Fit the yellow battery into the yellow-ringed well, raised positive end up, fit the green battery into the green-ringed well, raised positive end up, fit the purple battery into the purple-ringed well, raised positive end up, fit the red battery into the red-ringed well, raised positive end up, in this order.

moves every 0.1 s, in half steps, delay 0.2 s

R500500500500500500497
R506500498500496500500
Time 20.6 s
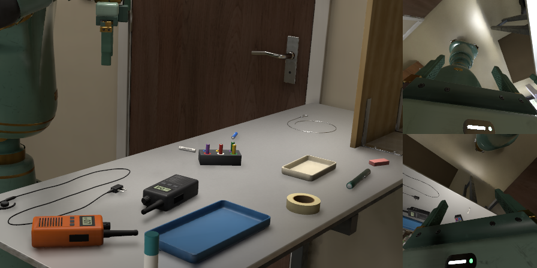C516 R451565627500600500489500599110e405531576 L452543712501600500511500401110e434487781

R515504495500492500491
R532508489500482500500 L498498501
R552514485500472500490
R565518480500466500500
R571520479499462498491
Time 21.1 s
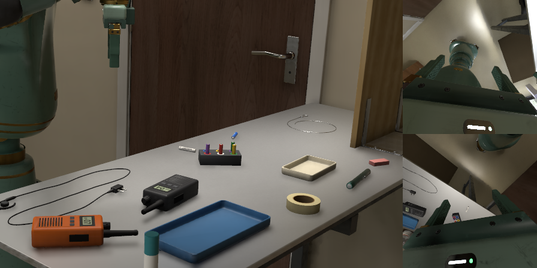C516 R458567625499600500477500597088e408530577 L452543712501600500511500401110e434487781

R571518479501462497500
R571518479501462497490
R571518479499462498500
R573520478499460498491
R573520478499460498500e538488519
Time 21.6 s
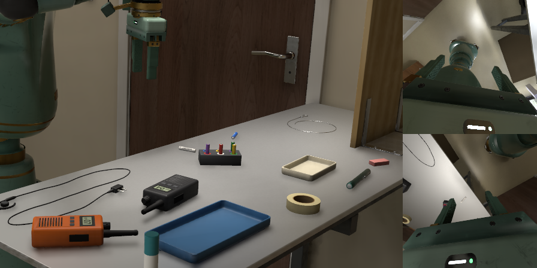C516 R476572619499600500446499584069e417526580 L452543712501600500511500401110e434487781

R572520476499462496490
R572518476501462496500
R571520479501462497491
R573520478499462498500
R573520478499460498491
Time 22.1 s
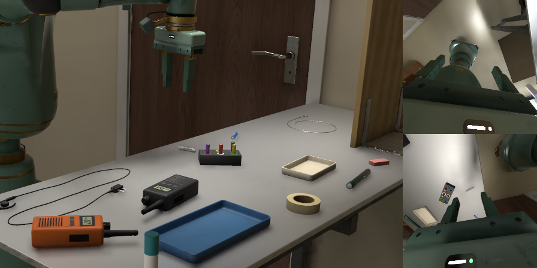C516 R495578612499600501420499560041e429525586 L452543712501600500511500401110e434487781

R573520480499460496500
R573522478499462496490
R568526477499464498500
R565532480499462498495
R556538484501462496500
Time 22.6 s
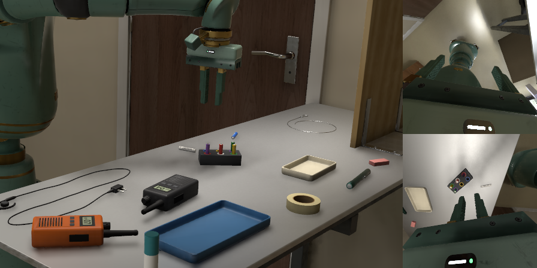C516 R514584606499600500404499529022e443528597 L452543712501600500511500401110e434487781

R542542488499462496500
R530546490499464496500
R520546496499466498500
R511536496499474498500
R506524500499484498500
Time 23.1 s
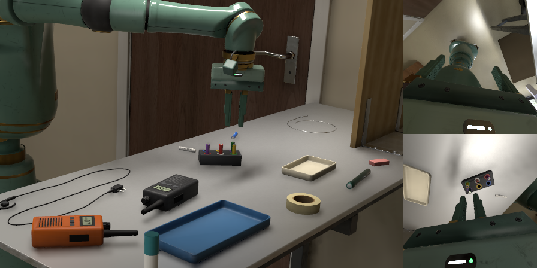C516 R524596603499600500400499496017e453536608 L452543712501600500511500401110e434487781

R502512499499492498500
hold
hold
hold
hold
hold
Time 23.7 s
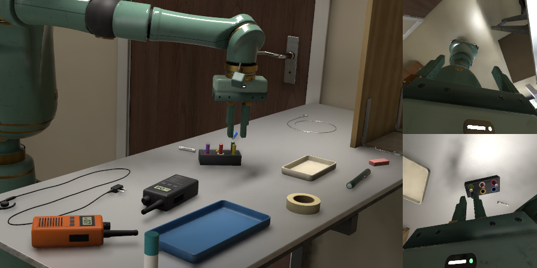C516 R525599602500600500401500488017e453538609 L452543712501600500511500401110e434487781

hold
R498498501
Re500492500
R498498501
R498496501
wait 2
R498502494
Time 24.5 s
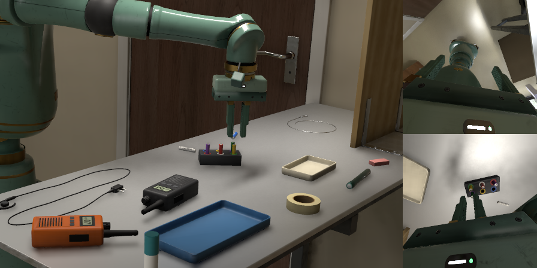C516 R525599602500600500401500488017e453537608 L452543712501600500511500401110e434487781

R496504489
R495510485500502500500
R495516485
R494522489
R497526497
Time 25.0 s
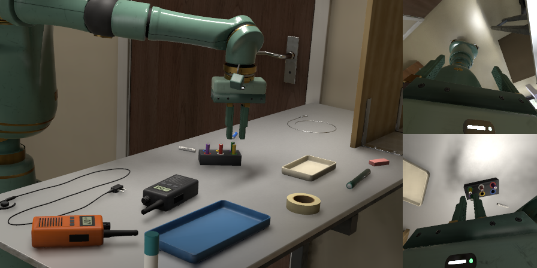C516 R524601600500600500401500488017e453538608 L452543712501600500511500401110e434487781

R500524500
R500516500
R500508500
hold
hold
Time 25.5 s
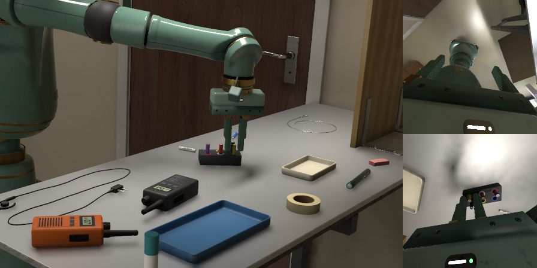C516 R524606599500600500401500488017e453541608 L452543712501600500511500401110e434487781

R498498501498500501489
hold
R498498501500500500500
hold
hold
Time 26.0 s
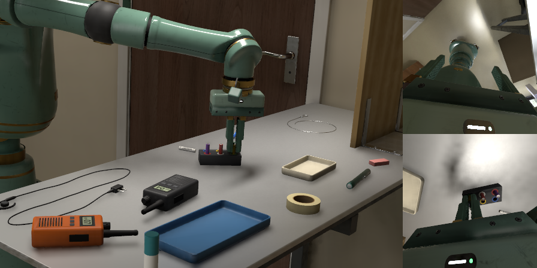C516 R524606599500600499401499488007e453541608 L452543712501600500511500401110e434487781

R500500500500500500497
R500500500500500500504
hold
hold
hold
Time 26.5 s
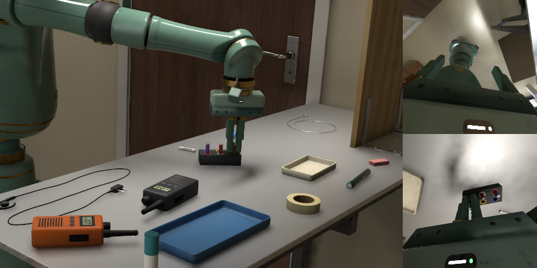C516 R524606599500600499401499488007e453541609 L452543712501600500511500401110e434487781

hold
R498494501
R498488501
R500482500
R500480500
R498476501
R498474501
R496478501
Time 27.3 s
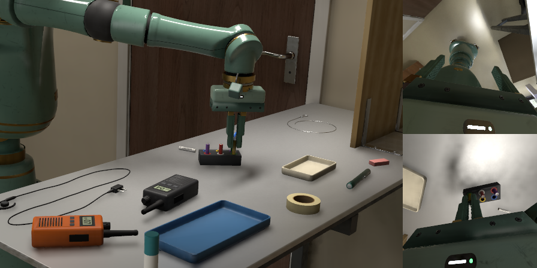C516 R524603599500600499401500489007e453539608 L452543712501600500511500401110e434487781

R491482503
R482486508
R473490513
R469494515
R471496514
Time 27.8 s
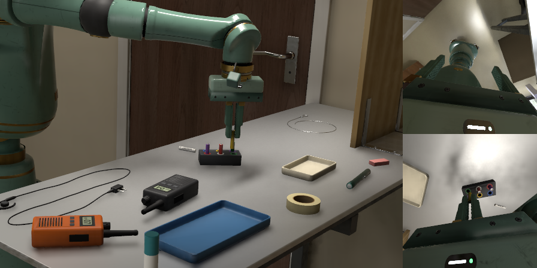C516 R521598600500600499401500489007e449536603 L452543712501600500511500401110e434487781

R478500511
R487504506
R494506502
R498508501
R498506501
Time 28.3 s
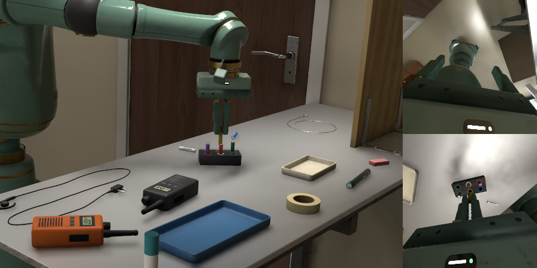C516 R516599603500600499401500489007e445536598 L452543712501600500511500401110e434487781

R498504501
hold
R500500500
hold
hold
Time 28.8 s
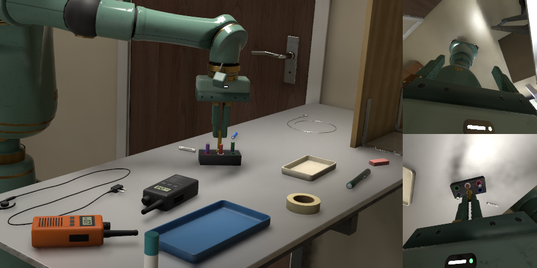C516 R516600603500600500401500489007e445536598 L452543712501600500511500401110e434487781

hold
R499500504
R500502506
hold
R499500503
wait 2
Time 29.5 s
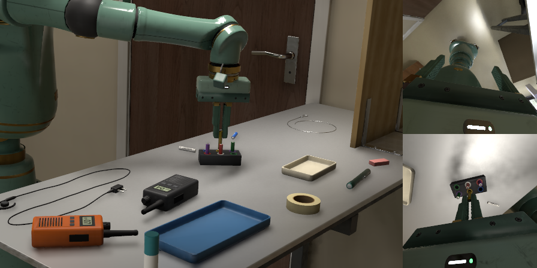C516 R516600604500600499401500488007e445537598 L452543712501600500511500401110e434487781

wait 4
R498502501e503494501
R497504499
R497506499
R498508501
R500508500
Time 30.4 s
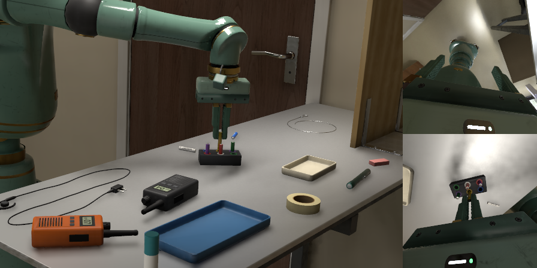C516 R516602604500600500401500489007e445536598 L452543712501600500511500401110e434487781

R500510500
R500510500
R498510501
R498510501
R498510501
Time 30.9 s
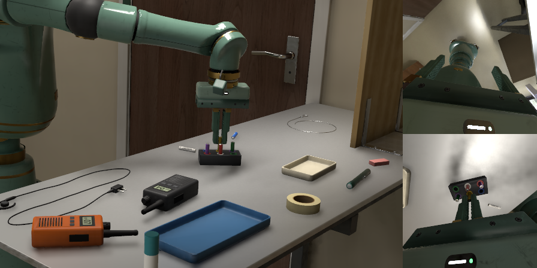C516 R516604604500600499401499488007e445537599 L452543712501600500511500401110e434487781

R500510500
R500508500
hold
hold
R498500501501500502510
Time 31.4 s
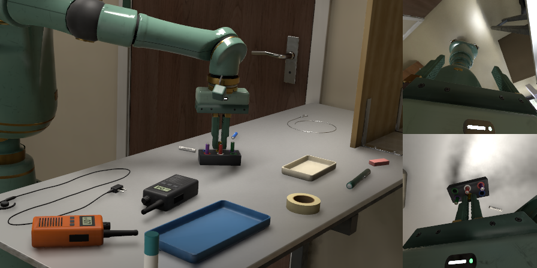C516 R516607604500600499401500489007e446539599 L452543712501600500511500401110e434487781

hold
R498500501500500500500
hold
R500498500
hold
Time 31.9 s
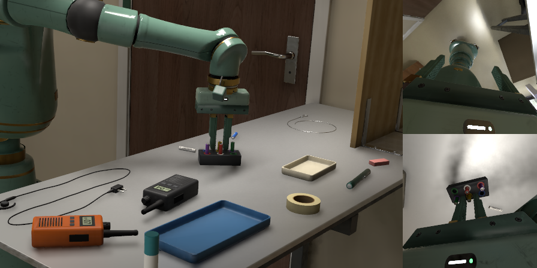C516 R516607604499600500401499489017e446539599 L452543712501600500511500401110e434487781

hold
R498492501
R498486501
R498480501
R500476500
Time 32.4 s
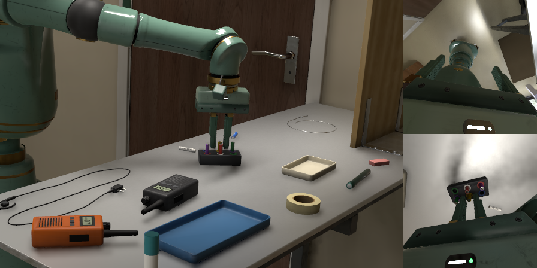C516 R516605604499600500401499489017e446538599 L452543712501600500511500401110e434487781

R510474499
R521476499
R528486501
R530496501
R522502501
